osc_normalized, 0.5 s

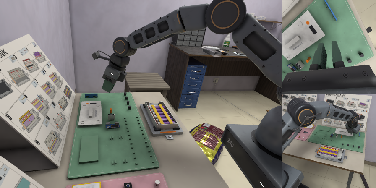R 618 -294 882, 34 -9 -94, -27 -96 0, 16. Base. Camera 555 385 1192, -10 -89 -44, -99 7 9

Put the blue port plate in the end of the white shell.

[0.410, -0.223, -0.114, -0.010, -0.199, 0.600, 0.66, 0.000, 0.000, 0.000]
